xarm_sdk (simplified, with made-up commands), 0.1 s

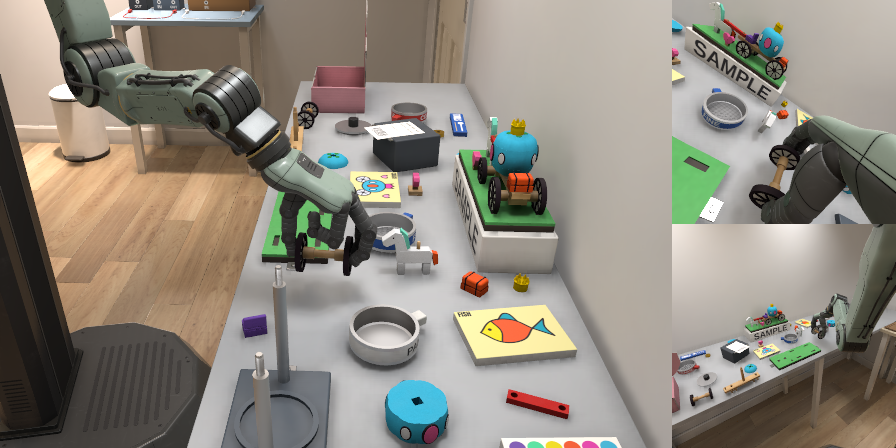R 502 -421 77, 1 0 -100, 94 -33 1, 76, tips 20 9 149, 31 104 150, 8 104 150, -13 50 71. Base. Camera 382 -1191 558, 15 86 -49, 98 -17 0
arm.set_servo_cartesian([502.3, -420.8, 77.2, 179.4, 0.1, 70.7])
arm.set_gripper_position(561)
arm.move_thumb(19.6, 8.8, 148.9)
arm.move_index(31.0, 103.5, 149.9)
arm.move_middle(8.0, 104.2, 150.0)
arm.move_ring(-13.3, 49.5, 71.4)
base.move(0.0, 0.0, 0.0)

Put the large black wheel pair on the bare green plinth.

arm.set_servo_cartesian([476.1, -378.7, 80.1, 179.9, 0.1, 73.7])
arm.set_gripper_position(451)
arm.move_thumb(19.5, 17.5, 149.0)
arm.move_index(30.8, 98.3, 150.1)
arm.move_middle(7.8, 101.2, 150.0)
arm.move_ring(-13.3, 50.0, 69.3)
base.move(0.2, 0.0, 0.0)
